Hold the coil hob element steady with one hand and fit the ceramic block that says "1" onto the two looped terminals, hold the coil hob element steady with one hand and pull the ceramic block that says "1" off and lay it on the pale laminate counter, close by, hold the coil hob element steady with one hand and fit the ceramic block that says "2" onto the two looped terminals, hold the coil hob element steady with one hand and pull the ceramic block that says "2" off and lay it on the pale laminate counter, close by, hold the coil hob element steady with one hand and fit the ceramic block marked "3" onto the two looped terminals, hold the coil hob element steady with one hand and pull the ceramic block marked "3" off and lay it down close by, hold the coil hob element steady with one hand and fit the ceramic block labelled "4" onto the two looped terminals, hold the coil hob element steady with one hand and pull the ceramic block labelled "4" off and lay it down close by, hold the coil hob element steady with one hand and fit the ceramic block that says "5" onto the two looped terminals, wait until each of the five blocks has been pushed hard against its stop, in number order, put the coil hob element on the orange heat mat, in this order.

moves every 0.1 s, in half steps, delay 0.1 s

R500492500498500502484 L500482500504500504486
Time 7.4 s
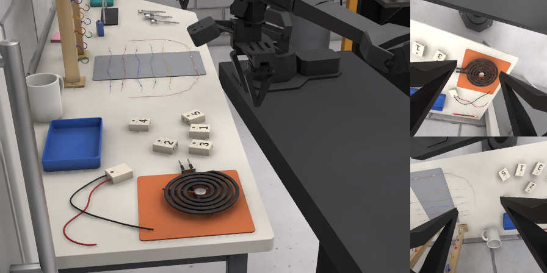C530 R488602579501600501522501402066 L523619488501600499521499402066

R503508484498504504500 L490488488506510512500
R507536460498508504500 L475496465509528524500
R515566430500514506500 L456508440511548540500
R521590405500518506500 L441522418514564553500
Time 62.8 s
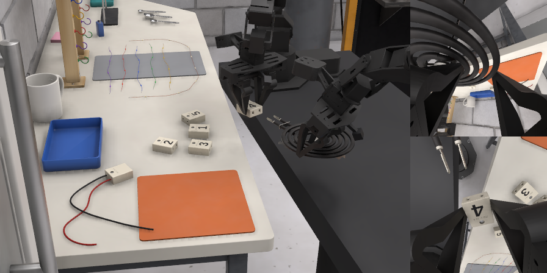C530 R527645528496600505417499445035 L546643481455586522446493416042

R521488473498504500500
R507488482
hold
hold
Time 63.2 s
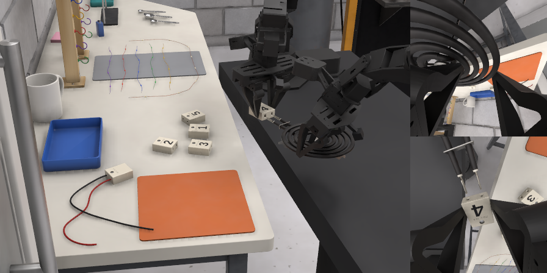C530 R532645525496600506415500447035 L546643481455586522446493416042

hold
R505488484
R509490476
R513490472
R513488472
hold
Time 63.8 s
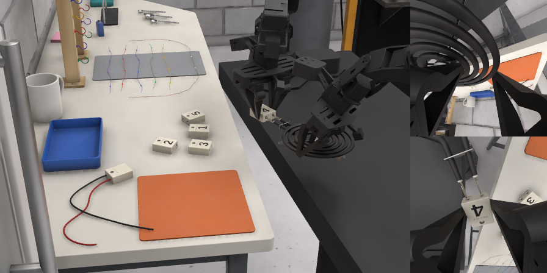C530 R533646523496600507415500447035 L546643481455586522446493416042

hold
R504486488
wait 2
R523482473492494500500 L499468516510502504500
R539478459490488498500 L503464526514504506500
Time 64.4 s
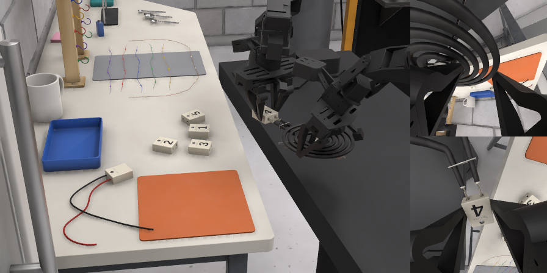C530 R533646522496600507415500447035 L547643481455587521446493416042

R552476450486478497500 L505458534516506507500
R564474442484470497500 L508456542518510507500
R570472442482466497500 L508454544518512507500
R572470445482468497500 L510452546518512509500
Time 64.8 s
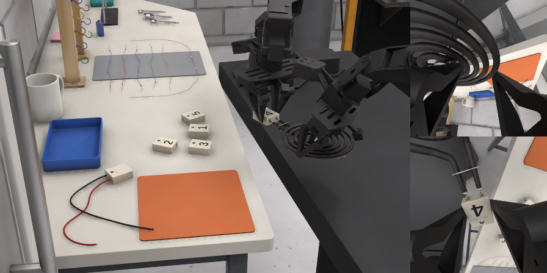C530 R533646520495600507418500443035 L546643481455586521447493415042

R572466447480476497500 L510452548520512509500
R574466451480484495500
R578468453480504495500
R580468453480522493500
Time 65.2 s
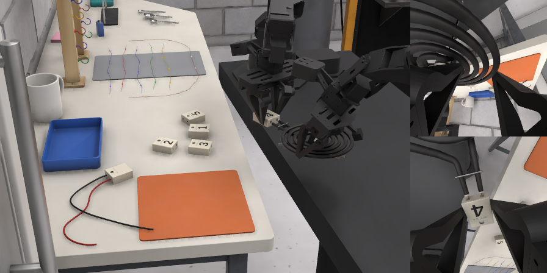C530 R533646519495600508421501439035 L546643481455586521448493415042

R578468455480526493500
hold
R564468454480486495500
R558468452480462497500
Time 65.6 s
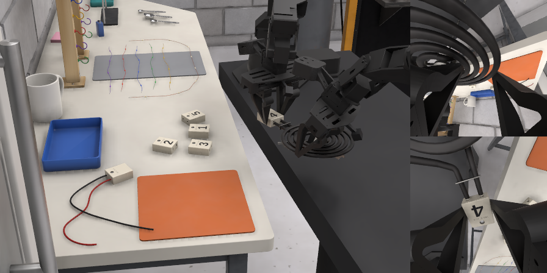C530 R536646519496600509414501449035 L546643481454586522445492417042

R558468452480456497500
R560466452478462497500
R566466452478480495500 L512452546
R572466451478492495500 L512450548520512507500
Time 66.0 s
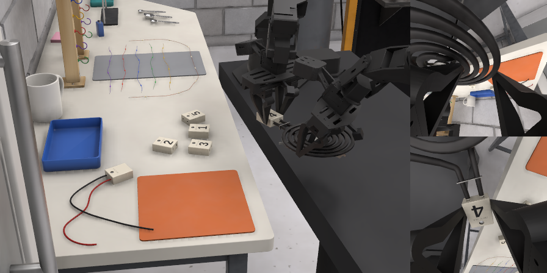C530 R535646519495600508418501442035 L546643481454586522447493416042

R574466453478496495500
R572466453
R555470460482496495500 L509456538518508507500
R535476467486496496500 L507464528514504504500
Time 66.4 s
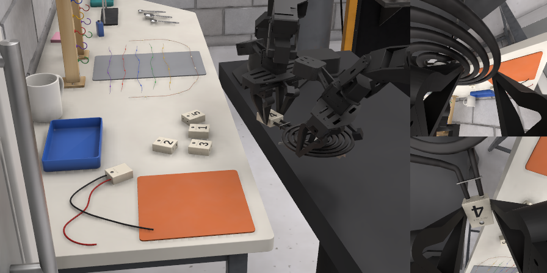C530 R535646518495600508417500444035 L546643481454586522446493416042

R515482477490500498500 L503470516510502504500
R499486484494504498500 L500476504508500502500
R492488490 L498478502506498502500
R490488492496506500500 L498478502
L498478502
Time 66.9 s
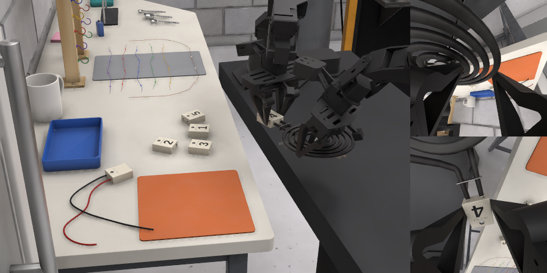C530 R535646518496600508417501444035 L546643481454586522446493416042

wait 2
R494488494496504500514
R500488492496502500500
R500490494
R502492494
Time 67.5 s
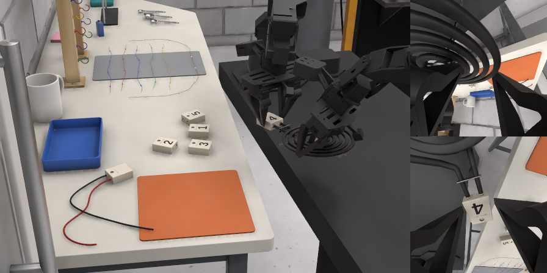C530 R535646518496600508416501445049 L546643481454586522446492416042

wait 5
R502488498494500498500
R502484500490500498500
R502484500490500498500
hold
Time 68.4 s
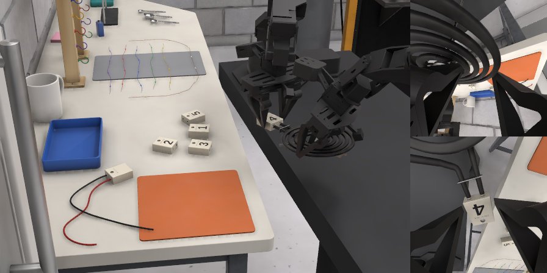C530 R536648518497600508417502445049 L546643481454586522446492416042

L498478504
hold
hold
R496472498492500500460 L498478502
R494474500494500500460 L496480500506498502500
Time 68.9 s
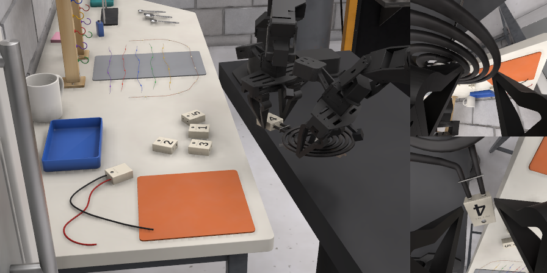C530 R536648518497600507416502445049 L546643481454586522446492416042

R482478507498498498460 L492482492504494502500
R469482517502494498500 L489488480500490500500
R459486525506490498500 L485490471498490500500
R451488532510492498500 L483494463496488500500
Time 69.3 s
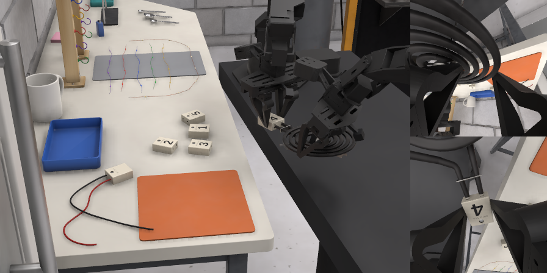C530 R536648518499600507418503442035 L547643481454586522446493416042

R449490534510500500500 L481494461
R449490536510508500500 L479494459
R449492538510522500500
R446494542512536500500 L478496457492490500500
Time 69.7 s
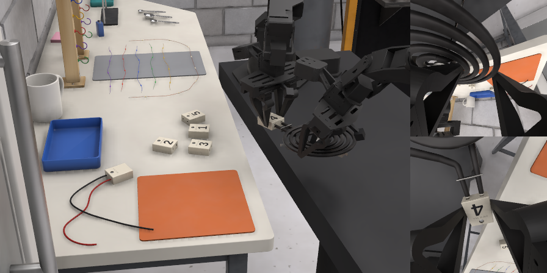C530 R536647519500600508419504442035 L547643481455586522447493416042

R446494542510538502500
R451494540508532502500 L479494463
R469486521500506502500 L485486483502492502500
R492480508496484500500
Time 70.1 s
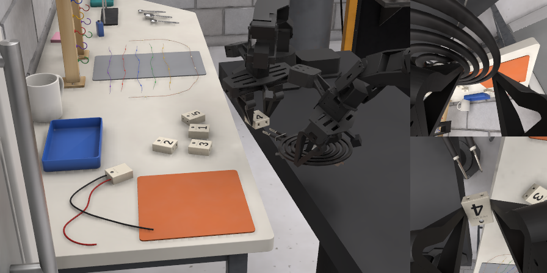C530 R528650524501599514410507457035 L544645475455588515450489414042

R496476504494476500500 L500480506
R496474504492480502500
R496472502492488502500 L500480508
hold
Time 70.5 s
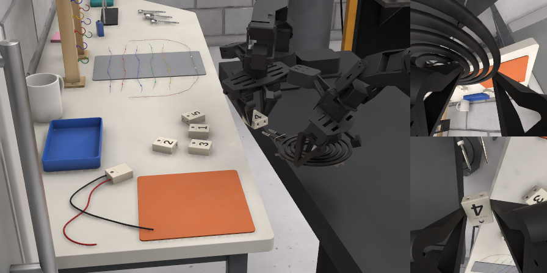C530 R528650526501599515415508448035 L545645475455588515450489414042

hold
hold
R472478505492480504500 L498480506
R443480514492458504500
